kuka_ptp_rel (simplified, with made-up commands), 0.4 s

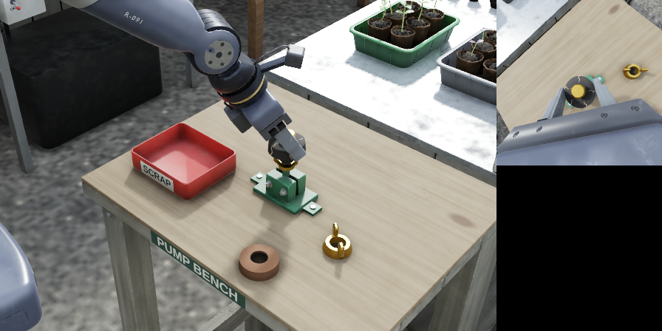R joints 18 30 97 -1 20 1, 559 -165 107, 51 -17 -84, -33 -94 -1, 55. Torso joints 457. Camera -41 -776 711, 52 60 -61, 76 -65 0

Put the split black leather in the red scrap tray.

PTP_REL {A1 0.06, A2 0.05, A3 0.10, A4 0.32, A5 -0.17, A6 -0.41}
GRIP(44.8)
